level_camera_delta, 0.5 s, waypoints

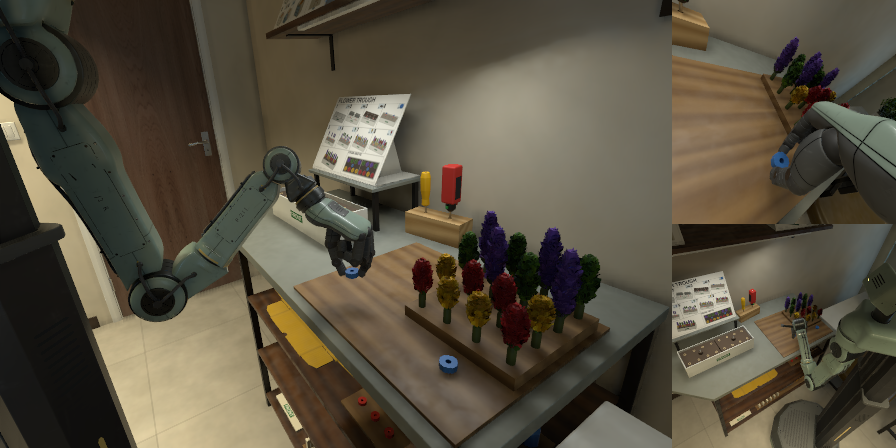R 9 362 678, 1 100 -2, 95 -2 -32, 12, tips 20 33 148, 21 75 150, 8 53 77, -13 50 69. Base. Camera 446, -3 35 93, 100 8 0

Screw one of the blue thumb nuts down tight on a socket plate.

R417478617501443501488t501512497i502488496m500501499r500501499
